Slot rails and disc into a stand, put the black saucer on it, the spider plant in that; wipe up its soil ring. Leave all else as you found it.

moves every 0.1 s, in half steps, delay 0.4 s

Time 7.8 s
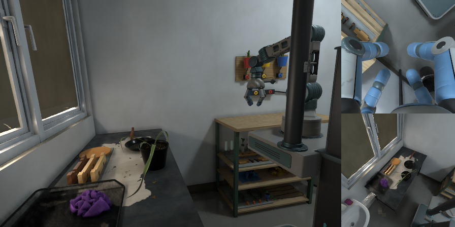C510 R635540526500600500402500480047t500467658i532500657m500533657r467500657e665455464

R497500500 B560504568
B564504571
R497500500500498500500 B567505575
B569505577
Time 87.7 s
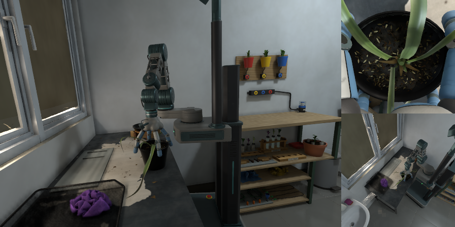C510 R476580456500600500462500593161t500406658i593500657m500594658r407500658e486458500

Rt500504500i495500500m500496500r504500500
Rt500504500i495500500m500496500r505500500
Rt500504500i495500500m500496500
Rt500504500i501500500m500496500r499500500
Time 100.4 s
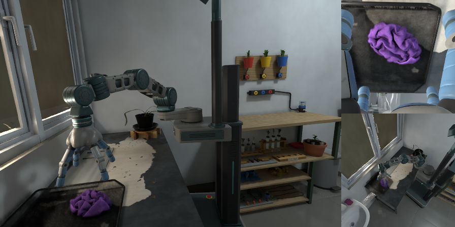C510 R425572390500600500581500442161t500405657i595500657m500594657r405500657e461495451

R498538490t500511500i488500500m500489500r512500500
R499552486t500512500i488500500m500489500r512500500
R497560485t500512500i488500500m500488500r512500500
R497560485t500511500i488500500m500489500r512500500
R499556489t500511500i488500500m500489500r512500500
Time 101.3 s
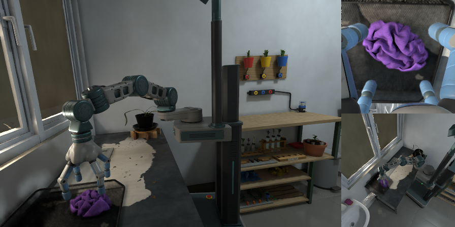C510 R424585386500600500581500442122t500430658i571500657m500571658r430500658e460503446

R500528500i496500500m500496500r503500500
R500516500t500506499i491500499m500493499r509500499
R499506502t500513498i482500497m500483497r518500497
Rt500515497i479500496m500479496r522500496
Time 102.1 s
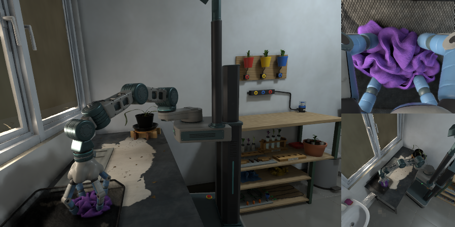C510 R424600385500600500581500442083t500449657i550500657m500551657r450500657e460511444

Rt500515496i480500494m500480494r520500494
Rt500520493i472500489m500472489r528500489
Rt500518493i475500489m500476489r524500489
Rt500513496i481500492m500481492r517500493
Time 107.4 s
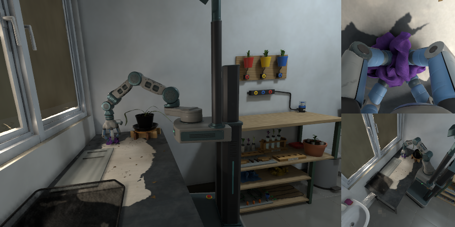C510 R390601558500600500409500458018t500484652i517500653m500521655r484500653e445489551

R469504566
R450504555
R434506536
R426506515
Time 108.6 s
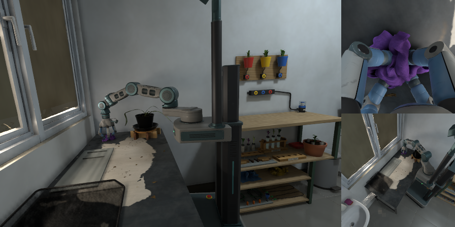C510 R372601573500600500409500459018t500484652i517500653m500521655r484500653e436507557

R565506459
R575506478
R577506506
R571508528
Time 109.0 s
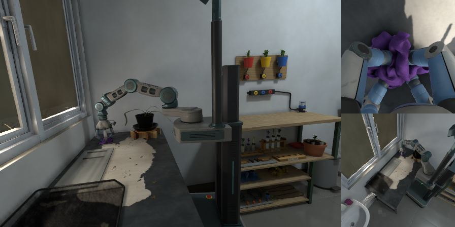C510 R374601559499600500409500459018t500484652i517500653m500521655r484500653e436502550

R557506550
R541506562
R518508571i479500488
R495506573
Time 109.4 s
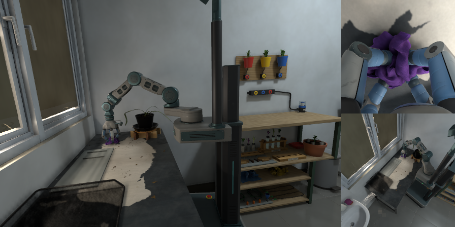C510 R390601558499600500409499458018t500484652i517500653m500521655r484500653e444489551

R469506569
R451506556
R436508534
R427508516
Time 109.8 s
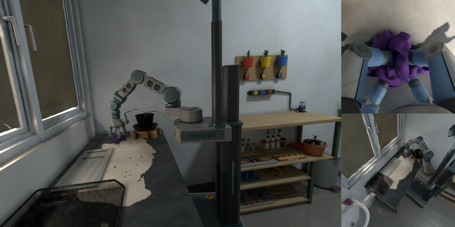C510 R394601572499600500409499458018t500484652i516500653m500521655r484500653e447489559

R430508487
R439508460
R459508441
R480508435
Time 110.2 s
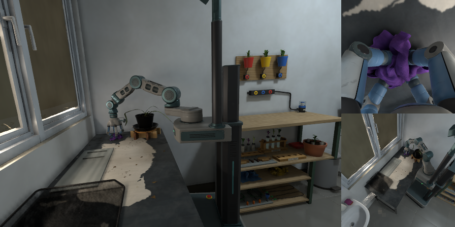C510 R384601580500600500409500459018t500484652i516500653m500521655r484500653e443496562

R501508438
R517508443
R531508458
R541508472
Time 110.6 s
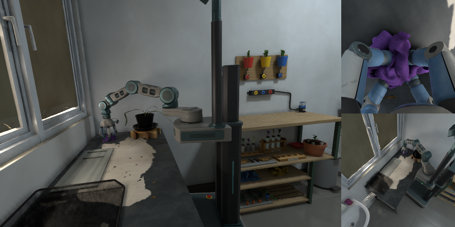C510 R374601571500600500409500459018t500484652i516500653m500521655r484500653e436504555

R542508489
R537506500
R524508505
hold
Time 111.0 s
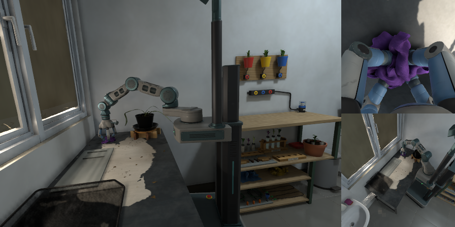C510 R377601563499600500409499459018t500484652i516500653m500521655r484500653e438499552

hold
hold
R503494497
R503476497
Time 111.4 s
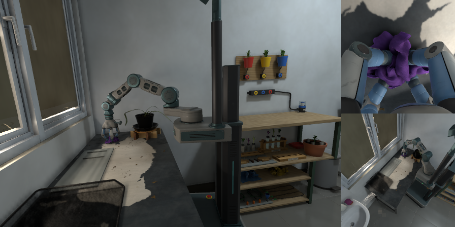C510 R383601563499600500409499459018t500484652i516500653m500521655r484500653e441494553

R501446496500500500500
R502420486500498500500
R510408455500488500500
R516414421500476497500
R522438392500464497500
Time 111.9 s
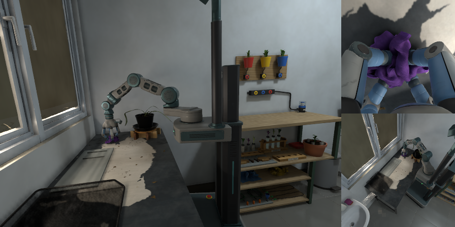C510 R384599563500600500409500459018t500484652i516500653m500521655r484500653e442492553

R528466376500458497500m500474485
R529484369500456497500
R530490367500456500500i478500487
R530496367500456500500m500474485r522500487
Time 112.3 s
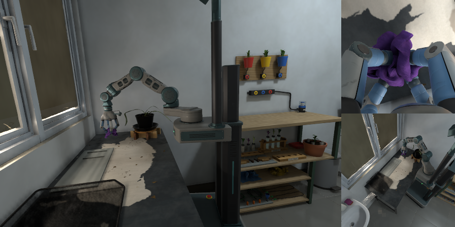C510 R385582555500600500413500450018t500484652i517500653m500521655r484500653e448481548

R529498369498454499500e511492441
R529500369498454499500e509500441
R531500370498454499500e508498438
R532500369498454499500e504502435
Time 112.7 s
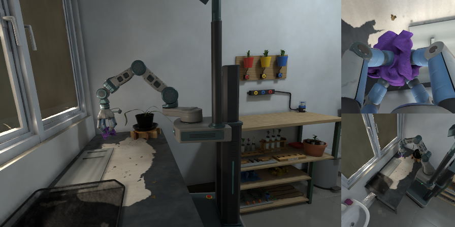C510 R391577528500600500432500426017t500485652i517500653m500521655r484500653e452474535

R530500367498454499500t500511495
R530500367500454500500
R530498367499454502500i477500486
R529500369497454500500t500512494i476500486m500474485r523500486
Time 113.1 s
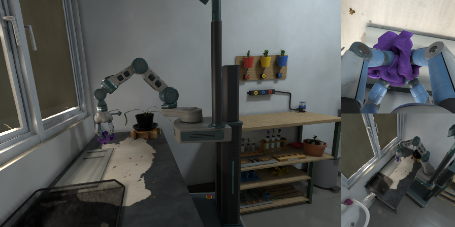C510 R398577501501600500459500409017t500485652i517500654m500520655r484500653e454473522

R531500370498454499500
R531500370500454500500
R530500367499454502500i475500485m500474484
R531500370497454500500
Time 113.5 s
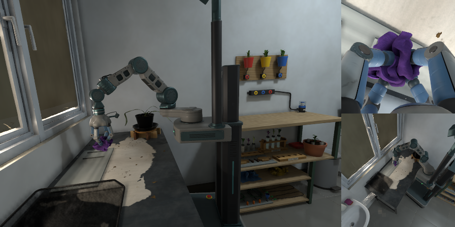C510 R404576473501600500491500400016t500485653i518500654m500520655r484500654e455474506

R531498370498454499500
R531500370500454500500
R530500367499456502500e508546414
R529500369499456502500
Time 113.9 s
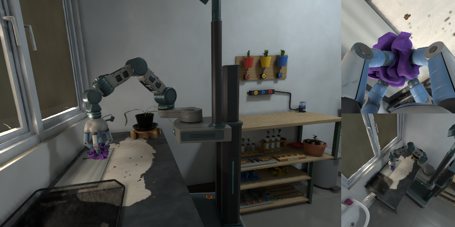C510 R410577445501600500523500403015t500486653i518500654m500520655r484500654e455477489

R531500370499454502500
R531508370499454502500
R528524379499458502500
R520558416497470500500
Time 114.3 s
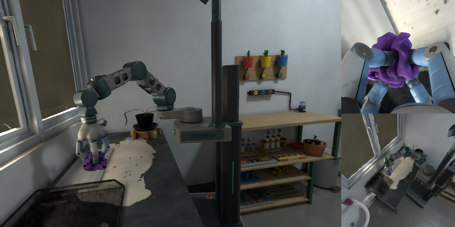C510 R417576414501600500556499417015t500486653i518500654m500520655r483500654e457488466

R511588457498484499500
R501588487499494502500r524500486
R500570497499498502500
R500546500
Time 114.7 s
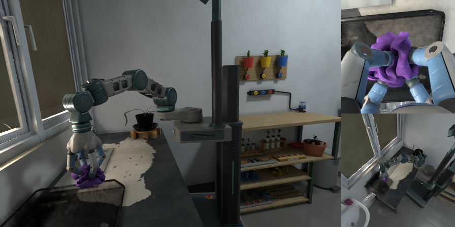C510 R423578391501600500577499436014t500486653i518500654m500520655r483500654e459497450

R499530502
R499516502
hold
hold
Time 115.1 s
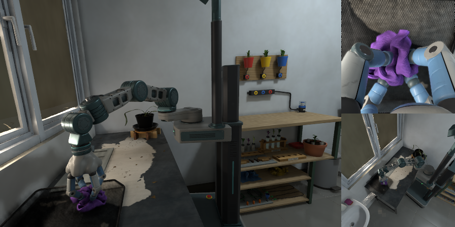C510 R424595385501600500581499442014t500486653i518500654m500520655r483500654e460508444

hold
Ri476500485m500475485r523500486
Rt500497500i491500494m500489494r508500495
Rt500470506i521500503m500520503r477500504
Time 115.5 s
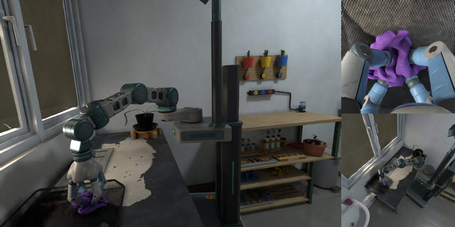C510 R424599385501600500581499441014t500486653i518500654m500520655r484500654e459510443

Rt500455505i538500504m500542503r462500505
Rt500459504i543500503m500545502r452500503
Rt500474499i534500500m500540498
Ri517500499m500528496r483500499
Ri506500499m500509498r495500499
R500498500m500496501
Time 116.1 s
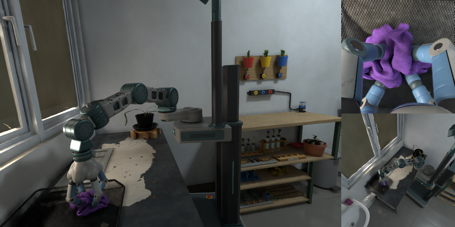C510 R424599385501600500581499442054t500461658i533500657m500534658r468500657e459510443

R500490500m500491502
R500480500m500492501
R500472500
R502468501m500498500
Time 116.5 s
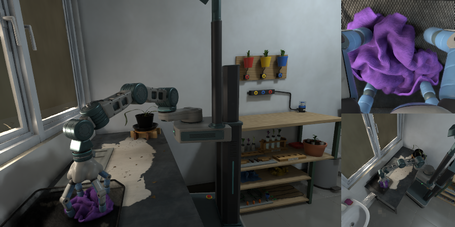C510 R424599385501600500581499442120t500436657i564500657m500574656r436500658e459510443

R500460500
R499448502
R499428502
R500414500
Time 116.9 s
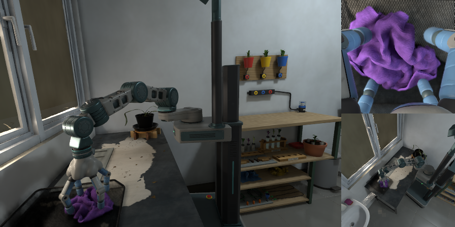C510 R424596385501600500581499442111t500435657i564500657m500565657r436500657e459508444

R500412500e505470510
R500422500
R500444500
R500464500
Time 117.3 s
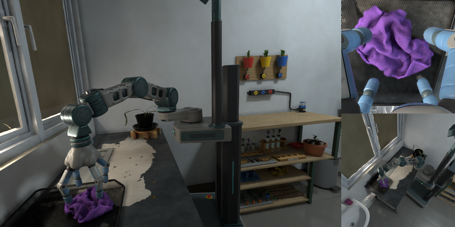C510 R424582385501600499581499442110t500435657i564500657m500565657r436500657e461500446

hold
R500496500
R499500502
hold
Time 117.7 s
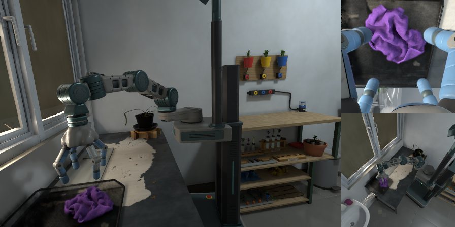C510 R424568385501600500581499442110t500435657i564500657m500565657r436500657e461496446

hold
hold
hold
hold
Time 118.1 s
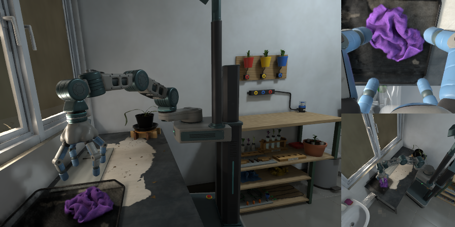C510 R424567385501600500581499442110t500435657i564500657m500565657r436500657e461496446

hold
hold
hold
hold
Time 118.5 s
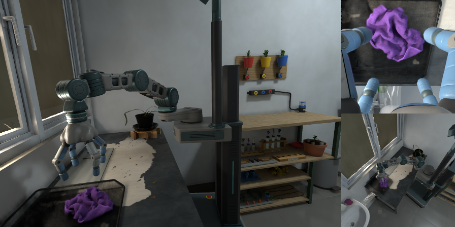C510 R424567385501600500581499442110t500435657i564500657m500565657r436500657e461496446

hold
hold
hold
hold
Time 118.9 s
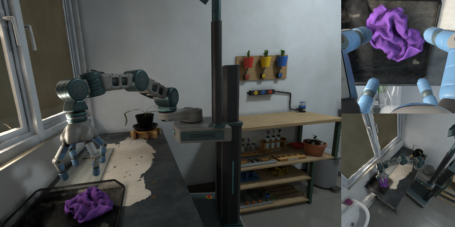C510 R424567385501600500581499442110t500435657i564500657m500565657r436500657e461496446

done
